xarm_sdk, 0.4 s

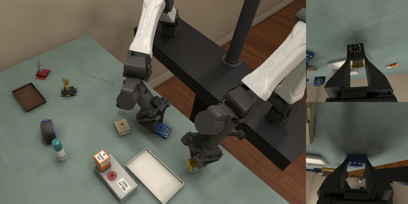R 403 65 16, -25 64 -73, -93 -36 1, 42. L 394 261 53, 52 -7 -85, 16 99 2, 34. Camera 746 462 757, -41 -51 -76, -80 60 4
right.set_servo_cartesian([403.0, 65.2, 15.8, 179.4, 43.4, -69.4])
right.set_gripper_position(481)
left.set_servo_cartesian([393.8, 261.3, 52.9, 179.0, 31.6, 170.3])
left.set_gripper_position(389)

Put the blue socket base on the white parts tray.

right.set_servo_cartesian([407.2, 69.1, 55.5, 181.5, 44.3, -67.7])
right.set_gripper_position(368)
left.set_servo_cartesian([400.2, 239.8, 109.4, 182.1, 40.6, 164.3])
left.set_gripper_position(276)
